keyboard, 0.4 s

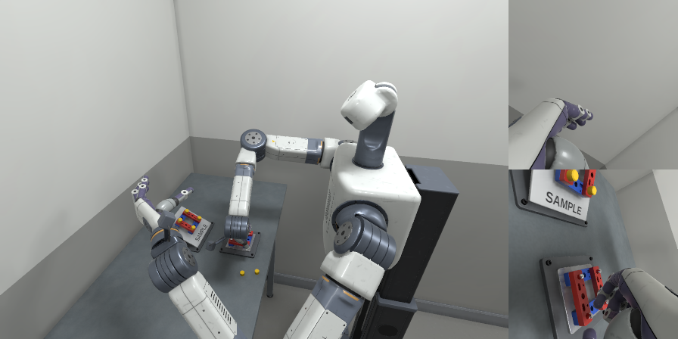R -33 730 760, 36 91 18, -39 -2 92, 15, tips 17 26 106, 18 68 108, 7 44 74, -10 40 66, -21 39 59. L -217 359 568, 19 -13 97, 98 14 -17, 96, tips 15 12 123, 21 -106 124, 4 -106 125, -13 -107 122, -28 -104 102. Camera 784, 0 48 88, 100 0 0

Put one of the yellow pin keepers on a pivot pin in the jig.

R> d7 r1 s12 i1 q16 l1
